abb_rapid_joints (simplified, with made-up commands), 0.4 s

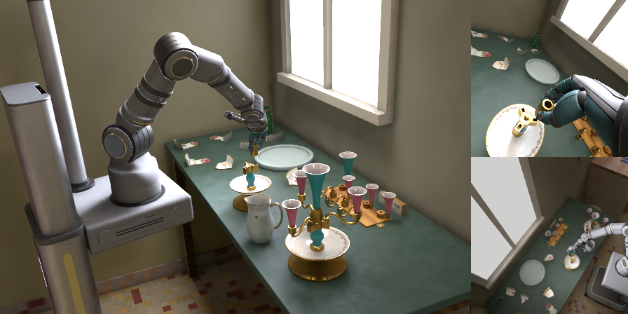R joints 56 33 55 118 29 20 -57, 477 69 202, -12 30 -95, 90 44 3, 16, tips 13 24 104, 20 51 106, 5 53 105. Torso joints 566. Base. Camera -256 -1151 761, 44 81 -38, 86 -50 -7
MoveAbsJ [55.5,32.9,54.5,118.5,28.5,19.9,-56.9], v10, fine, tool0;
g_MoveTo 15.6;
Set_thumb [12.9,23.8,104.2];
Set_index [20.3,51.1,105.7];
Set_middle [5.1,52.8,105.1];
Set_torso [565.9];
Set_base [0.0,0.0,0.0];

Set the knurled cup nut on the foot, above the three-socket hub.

MoveAbsJ [55.2,35.7,55.3,120.4,27.3,18.1,-59.8], v80, fine, tool0;
g_MoveTo 1.1;
Set_thumb [13.8,36.9,100.2];
Set_index [18.9,43.8,103.5];
Set_middle [5.4,46.2,103.0];
Set_base [-0.1,0.0,0.0];
